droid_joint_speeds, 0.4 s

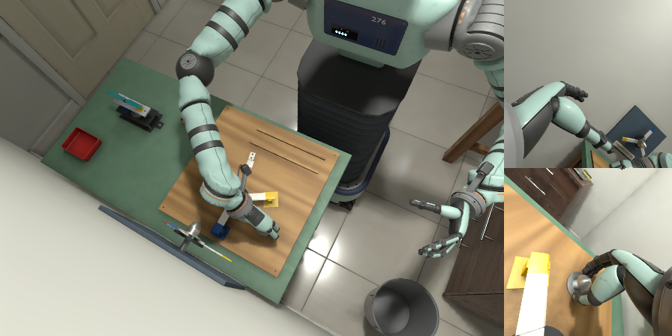R joints 83 35 -74 65 122 -58 -28, 596 -19 17, 0 1 -100, 18 98 1, 35, tips 13 15 104, 20 63 106, 5 63 105. L joints -4 40 9 124 99 -13 42, 474 284 177, 48 -87 11, -86 -49 -12, 81, tips 13 10 103, 18 -89 104, 3 -89 105. Torso joints 195. Base. Camera 722 124 867, -27 -27 -92, -48 87 -11

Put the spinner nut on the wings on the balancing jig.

[0.00, 0.00, 0.00, 0.00, 0.00, 0.00, 0.00, 0.74, 0.000, 0.015, 0.000, 0.000, -0.021, 0.000, 0.000, -0.017, 0.000, 0.00, 0.00, 0.00, 0.00, 0.00, 0.00, 0.00, 0.00, 0.000, 0.000, 0.000, 0.000, 0.000, 0.000, 0.000, 0.000, 0.000, 0.000, 0.000, 0.000, 0.000]
